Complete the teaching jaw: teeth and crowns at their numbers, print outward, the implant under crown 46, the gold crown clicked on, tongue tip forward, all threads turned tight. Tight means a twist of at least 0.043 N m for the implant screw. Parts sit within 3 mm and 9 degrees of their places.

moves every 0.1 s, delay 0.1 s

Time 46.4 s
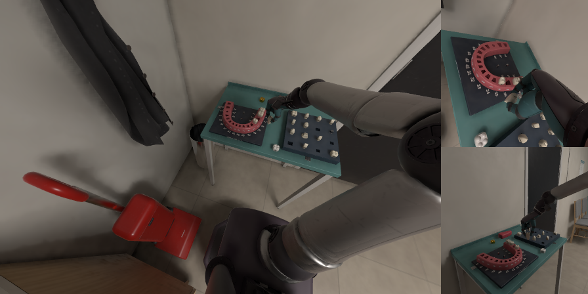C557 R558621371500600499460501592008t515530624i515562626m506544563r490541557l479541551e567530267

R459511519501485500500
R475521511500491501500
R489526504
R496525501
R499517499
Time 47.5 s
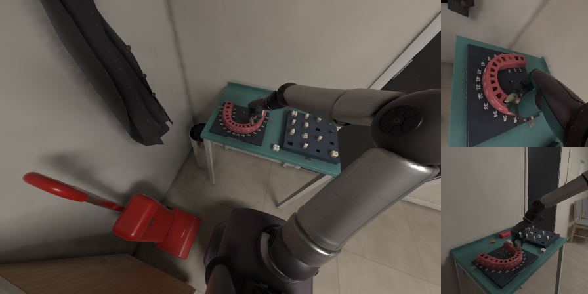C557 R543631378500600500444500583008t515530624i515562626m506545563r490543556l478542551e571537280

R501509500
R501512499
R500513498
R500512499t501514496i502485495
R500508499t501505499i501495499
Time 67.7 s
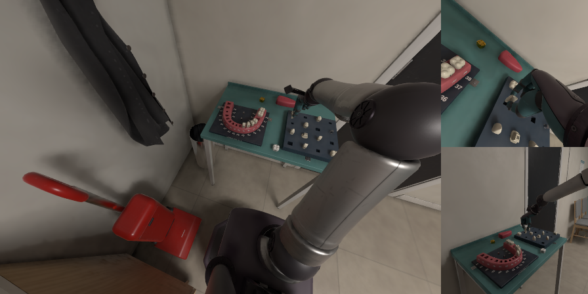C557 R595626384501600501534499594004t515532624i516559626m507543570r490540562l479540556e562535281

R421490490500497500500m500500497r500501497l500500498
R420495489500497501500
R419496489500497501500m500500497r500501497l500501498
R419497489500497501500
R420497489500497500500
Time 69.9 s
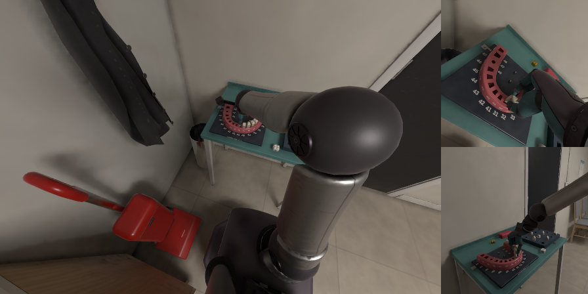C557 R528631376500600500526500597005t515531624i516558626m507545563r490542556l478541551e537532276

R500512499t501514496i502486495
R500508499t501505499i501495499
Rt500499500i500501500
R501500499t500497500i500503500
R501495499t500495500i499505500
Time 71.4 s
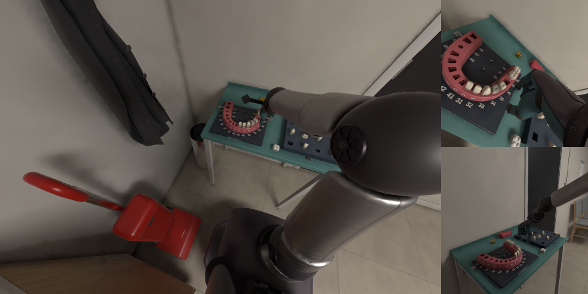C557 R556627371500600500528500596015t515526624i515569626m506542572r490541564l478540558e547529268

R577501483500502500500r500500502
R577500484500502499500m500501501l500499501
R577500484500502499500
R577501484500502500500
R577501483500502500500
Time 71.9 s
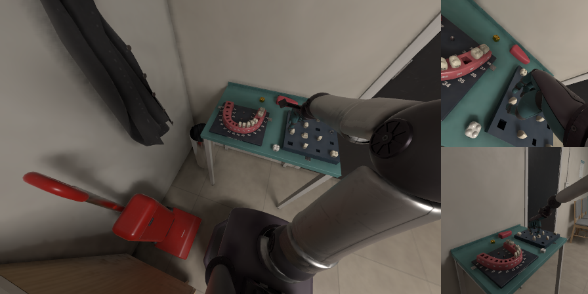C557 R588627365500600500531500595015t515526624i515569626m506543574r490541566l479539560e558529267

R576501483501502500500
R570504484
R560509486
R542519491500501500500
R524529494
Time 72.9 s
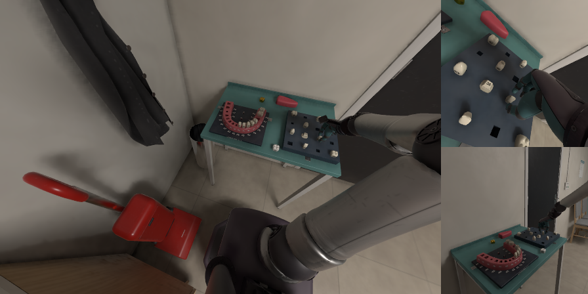C557 R624640357499600500534501594015t515526624i515569626m506544574r490541566l479539560e580536271

R500500499
hold
R500500499
hold
hold
R499500500
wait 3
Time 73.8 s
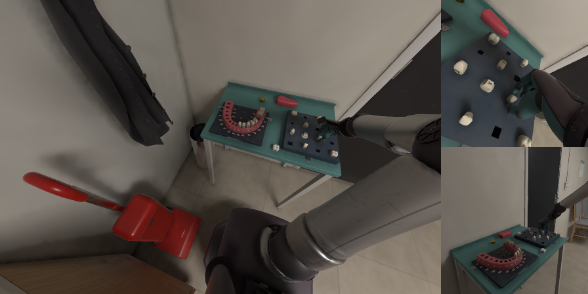C557 R624641357500600500534500594015t515526624i515569626m506544574r490541566l479539560e580536271

R499500498t500505500i501492500
R499501498
R499501498t500505500i501492500
Rt500505500i501492500
Rt500501500i500497499
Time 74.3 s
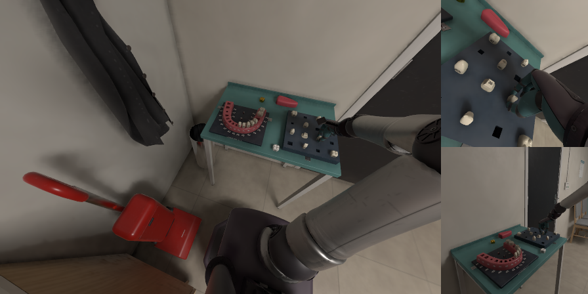C557 R624641357500600500534500594007t515530625i516561626m506544574r490541566l479539560e580536271

R500498499t501507498i501491497m500500499r500500499l500500499
R500489499t501514495i502485494m500500497r500500497l501500497
R498475499t502519493i503481492
R492458500m500500497r500500497l501501497
R481448502500501499500t502519494i504480493m500500497r500500497l501500497
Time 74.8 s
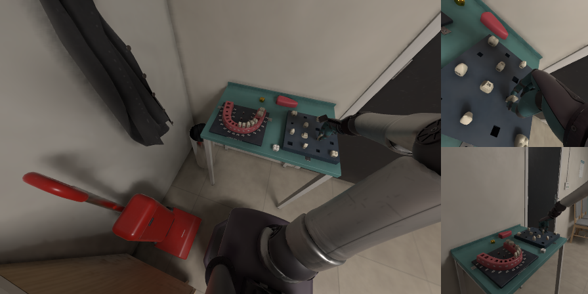C557 R624637357500600500534500594005t515532624i516559626m506544572r490541564l479539557e579535270

R460454507m500500497
R440468511500502500500m500500497r500500497l500500498
R426484514500502500500t502516495i500483493m500500497r500500497l500500498
R421492515500502500500t503510497i498489495m500500497l500500498
R419496515500502500500t504508498i498490496m500500497r499501497l500501498
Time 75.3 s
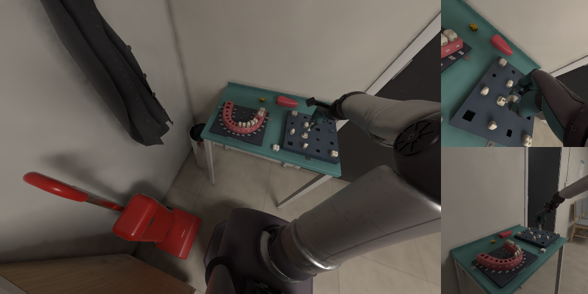C557 R603622361500600500536500593004t513532624i518559626m506544567r491540559l479539554e563529265

R419497515500502500500i500490497m500500497
R418497516500502500500t502511497i501489496
R418498516500502500500t501510498i502490497m500501498r500501499l500501499
R418498516500502501500t500511497i502489496
R418497516501503501500t500514496i502487496r500501499l500501499
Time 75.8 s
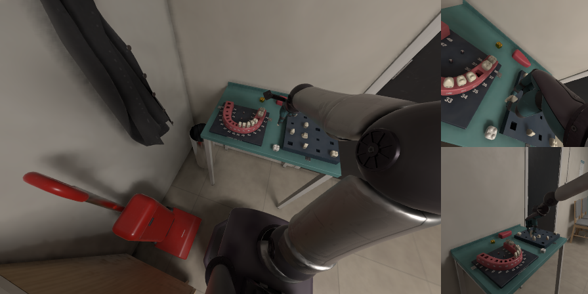C557 R572622368501600499538500593005t516531624i516559626m506544564r490541557l479540552e551528264

R418497515t500515495i502485495r500501499
R419498515501503500500t501517495i503483494
R424498514t501518494i503481493
R432501512500502500500t501519494i503480492
R450510508
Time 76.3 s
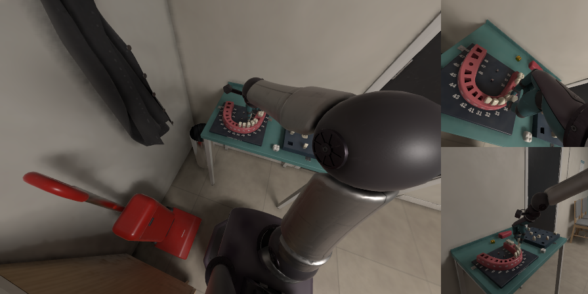C557 R535621376501600500541500591005t516532624i516559626m506545563r490543556l478541551e542530270

R469520505
R485526502
R495526500
R499518499
hold
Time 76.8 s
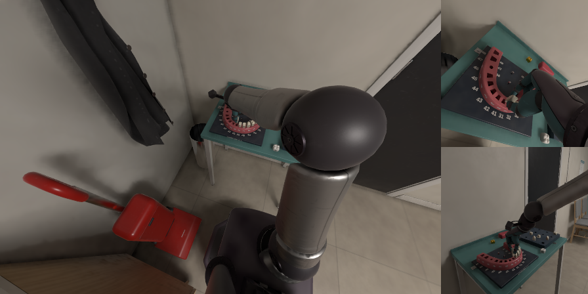C557 R524630378501600499542500591005t516532624i516559626m506545563r490543556l478541551e535533277

R501503499
hold
hold
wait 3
R501498498
hold
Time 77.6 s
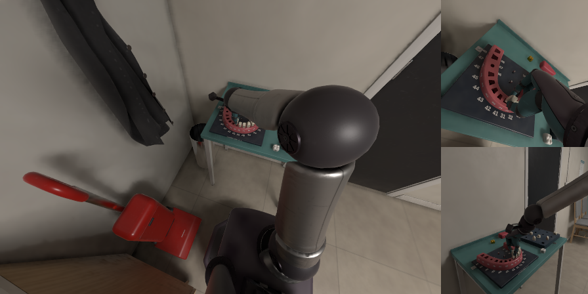C557 R524631378500600500542500591005t516532624i516559626m506545563r490543556l478541551e534534278

hold
R501499499
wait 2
R501501500
R501504500
R501508500
R500512500
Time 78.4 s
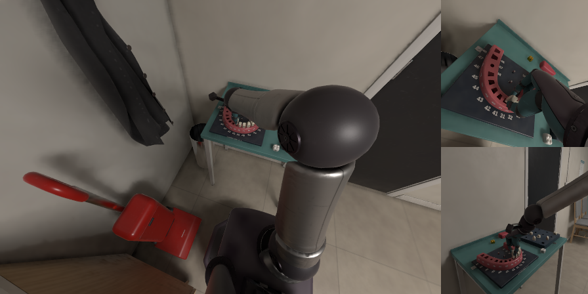C557 R524632378500600500542500591005t516532624i516559626m506545563r490543556l478541551e534534278

R500513499t500519494
R500511499t500514496i503485495
R501508499t500505499i501495499
Rt501499500i500501500
R501499499t501497500i499503500
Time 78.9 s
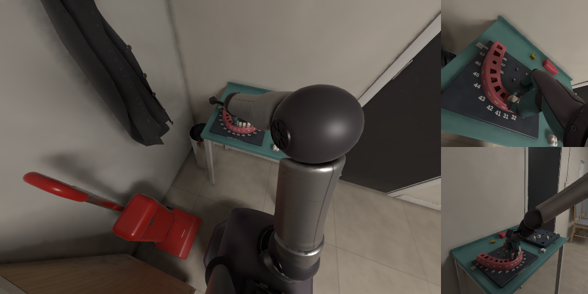C557 R524636378500600500542500591005t515532624i516559626m506545563r490543556l478541551e533535280

R501494499t501495500i499505500
R500486499t500493500i499510499m500498503r500500503l500500503
R502477498t499496500i499507499m500499504r500499504l500499503
R515472493t499499500m500499508r500498507l501498506
R531473487i501500500m500500505r500499504l500499504
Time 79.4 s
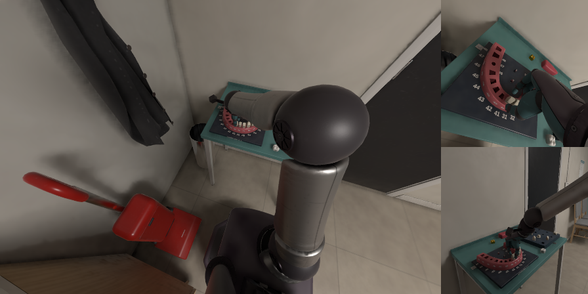C557 R524633378500600500542500591017t516524625i515568625m506544565r490542559l478541553e534534279

R550481479500499500500t500501500i501499500r500501503l500500503
R562491474501498500500i500499500m500500502r500500502l500500502
R570498471500497500500m500500502r500499503
R573501470m500500502
R573501470500498500500m500500502l500500501
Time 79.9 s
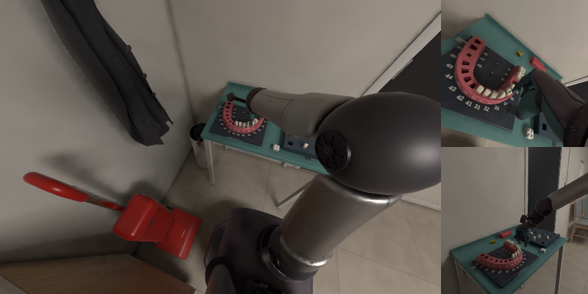C557 R544627370500600500540500592016t515525625i515569625m507543571r490541564l478540558e543529268

R573501470500498500500m500500502
R573501470500498500500m500500502
R573501469500497500500
R573500469l501499501
R572501470501497500500
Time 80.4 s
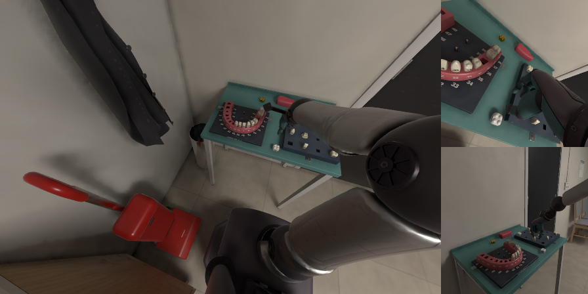C557 R572627359500600500538500593016t515525625i515569625m507543574r490540566l478540559e551527259

R567504472
R559509476500498500500
R541519483
R524529490500499499500
R511533495
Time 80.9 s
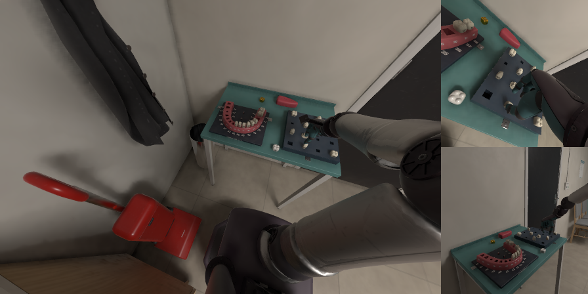C557 R599629348499600500535500594016t515525625i515569625m507543574r490540566l479539560e559527258

R504529497
R501519498
hold
hold
hold
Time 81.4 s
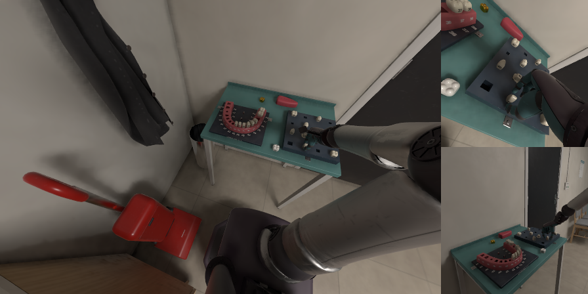C557 R604641346500600500534500594016t515525625i515569625m507543574r490540566l479539560e566529262

hold
Rt500506500i500495500
R500500500
R500501500t500506500i501495500
Rt500505500i501495500
Rt500505500i501495500
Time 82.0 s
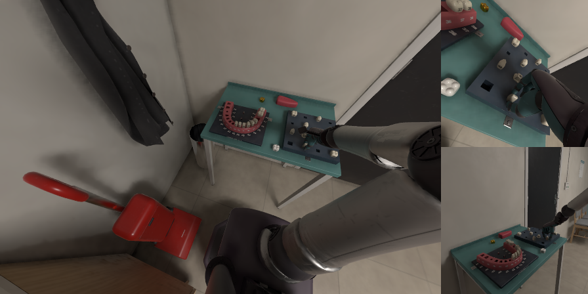C557 R604641346500600500534500594008t515531625i515564625m507543574r490540566l479539560e566529263

R500497499t500500499i500497500
R500488499t500507498i500494498m500500499l500500499
R498475499t501514495i502487495m500500497r500500497l500500497
R492458502t502520493i503482493l501500497
R481448506500502500500m500500497r500500497
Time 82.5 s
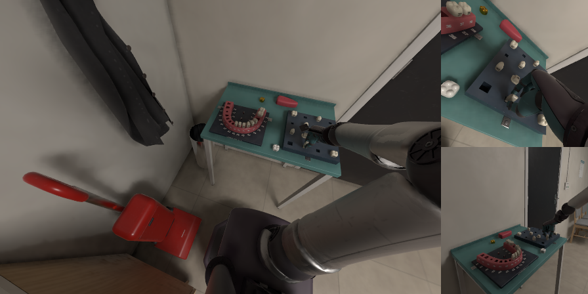C557 R603637346500600500534500594005t515532624i516561625m507543572r490540564l479539558e564529261

R461454515500504500500m500500497r500500497l501501497
R442468522500506500500m500500497
R429483527500508500500m500500497r500500497
R424491530500509500500m500500497r500500497l500500498
R422495531500509500500
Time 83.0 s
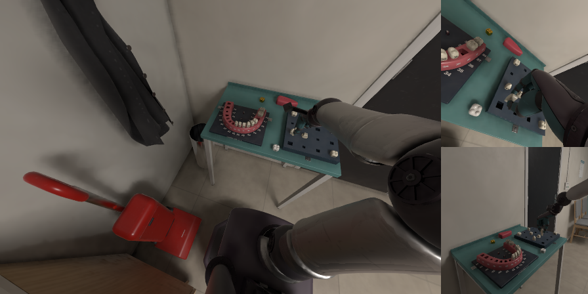C557 R586622353500600500539500592004t515533624i516561625m507543568r490540561l479540555e552526255

R422497531501508500500m500500497r500501497l500500498
R422497531501508500500
R421497531501509501500
R421497531501509501500m500501498r499501499l500501499
R422497530501508501500
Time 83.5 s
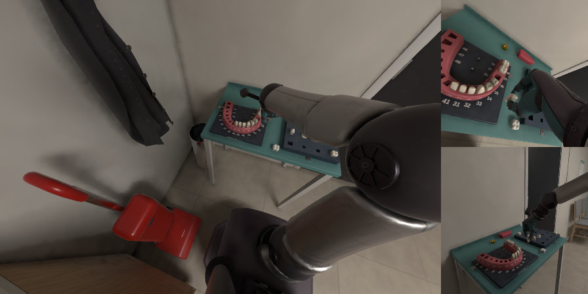C557 R550621368500600500551500586004t515533624i516561625m507544564r491541557l479540552e547528263

R427498528500508500500
R435500525500507500500r500502499l500501499
R452510518
R470520511501503501500e486512525
R486527504
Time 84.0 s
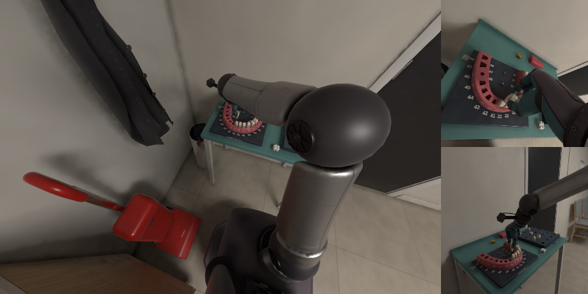C557 R524621378500600500559500580004t515533624i516561625m507545563r490543556l478541551e537533278

R495527501
R499519499500500500500
hold
hold
hold
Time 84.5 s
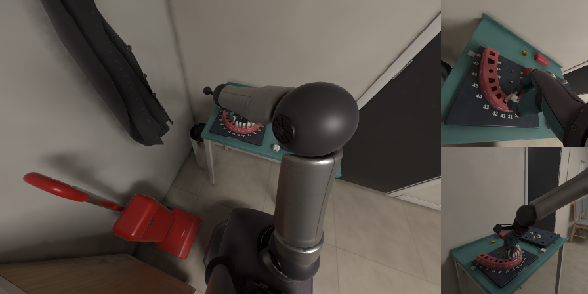C557 R520631380500600500560500580004t515533624i516561625m507545563r490543556l478542551e534536284

hold
R501501499
R502504498
R502509498
R501513498
R500514499
R500513499t501513496i502487496
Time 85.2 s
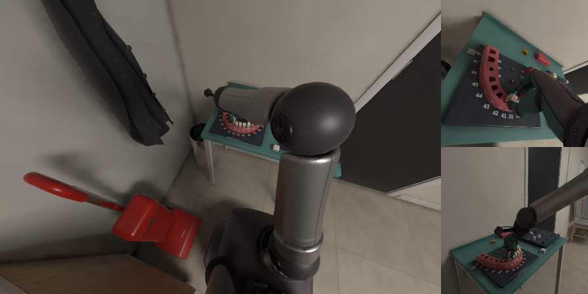C557 R520634380500600500560500580004t515533624i516561625m507545563r490543556l478542551e534537285

R500508499t500505499i500495499
R500504499t500499500i500501500
R501499499t500497500i500503500
R501495499t500495500i500505500
R501485499t500494500i500506500m500501503r500498504l500499504
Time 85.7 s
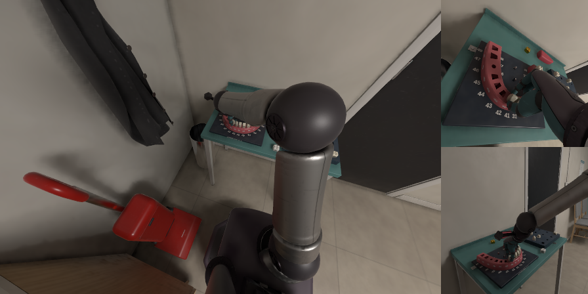C557 R520637380500600500560500580007t515532624i515563625m507545563r490543556l478542551e533538286

R503476498m500499504l500499503
R516471496500499500500i500502500m499500506r500498507l501498506
R534472493500496500500m499500506l500500503
R554481491500494500500t500499500m500500503r500499504l500500503
R568491488500492500500m500500502r500500502l500500502
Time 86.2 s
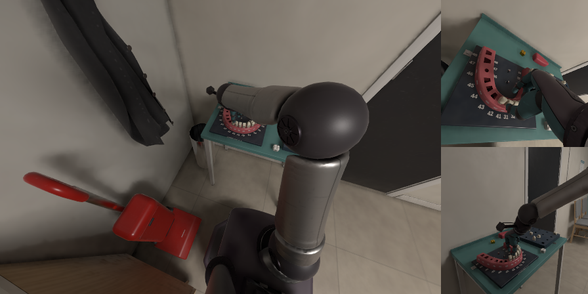C557 R523630379500600500560500580016t515525624i515569625m506544568r490541562l478540556e537534281

R576498487500491500500m500500502r500500502
R579500486500491500500t500499500i500501500r500500502
R580501486500491500500m500500502l500500501
R580501486500491500500t500499500m500500502
R581502486500491500500
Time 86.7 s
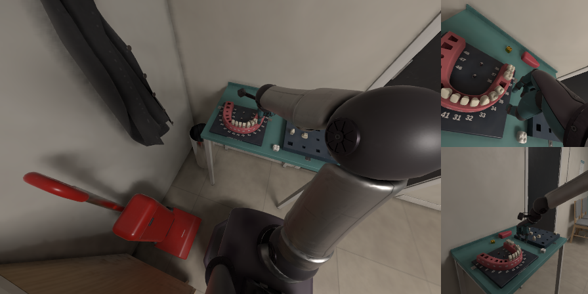C557 R555627374500600500549500587017t515524624i515570626m506544572r490540566l478540558e548530272

R580501486501491500500t500499500
R575504487501491500500l501499501
R566508488501492499500
R547518491
R528528494500497499500
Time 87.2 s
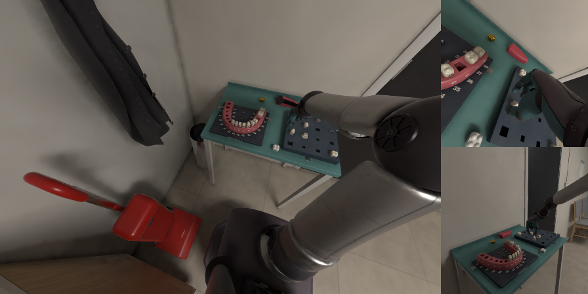C557 R587629369499600500537500593018t515524624i515570626m506544574r490540566l479539560e562530270

R512533497500498500500
R505530498
R502520498
hold
hold
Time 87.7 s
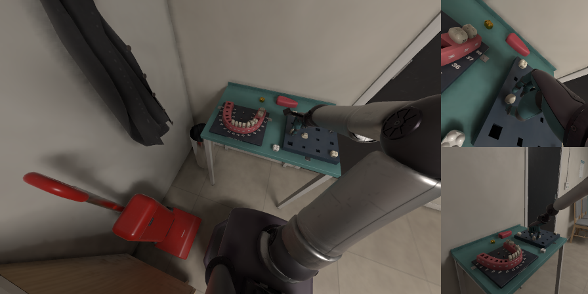C557 R594641368500600500534500594018t515523624i515570626m506544574r490540566l479539560e568533275

hold
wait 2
Rt500505500i499495500
R500500500
R500501500i500494500
Rt500504500i501494500
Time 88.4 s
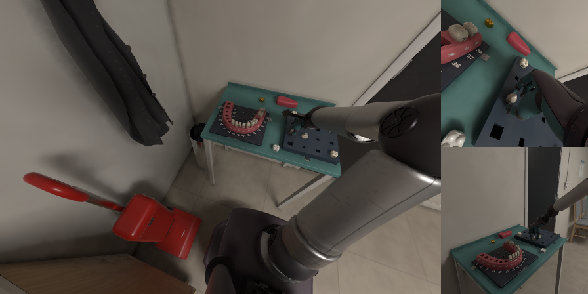C557 R594641368500600500534500594014t515527624i515567626m506544574r490540566l479539560e568534275

Rt500504500i501494500
R500497499t500501500i500498500
R500489498t501506498i501493497r500500499l500500499
R499477499t501513496i502486495m500499497r500500497l500500497
R495461500500501500500t502519494i503482493m500500497l501500497
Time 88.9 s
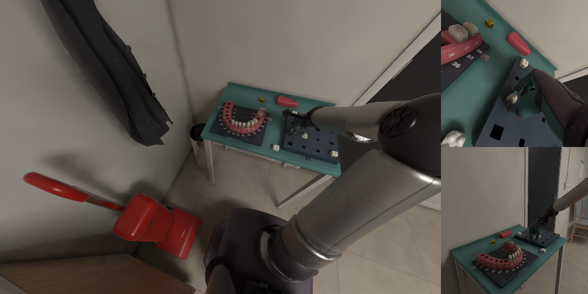C557 R594641368500600500534500594010t515529625i515563626m506544574r490540566l479539560e568533275

R487451502500503500500m500500497r500500497
R467454506500507500500i503483494m500500497r500500497l501501497
R448466509500512500500m500500497e466493491
R432480513500515500500m500500497r500500497
R427489514500517500500m500500497r500500497l500500498
